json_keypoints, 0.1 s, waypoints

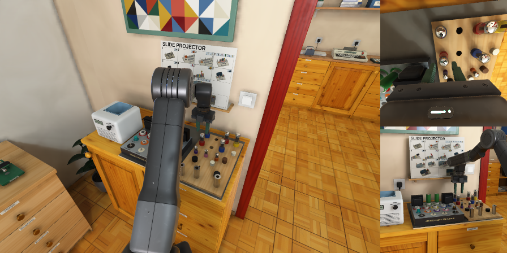R 595 -386 121, 1 0 -100, -76 -65 0, 40. Base. Camera -87 -35 689, 75 -31 -58, -38 -92 0
{"arm": {"points": [593.9, -385.8, 241.1, 617.5, -366.6, 121.2, 571.6, -405.7, 121.0]}, "base": [0.0, 0.0, 0.000]}

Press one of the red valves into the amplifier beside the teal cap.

{"arm": {"points": [593.9, -386.5, 197.8, 617.1, -367.3, 77.8, 571.1, -406.3, 77.8]}, "base": [-0.4, -0.2, 0.000]}
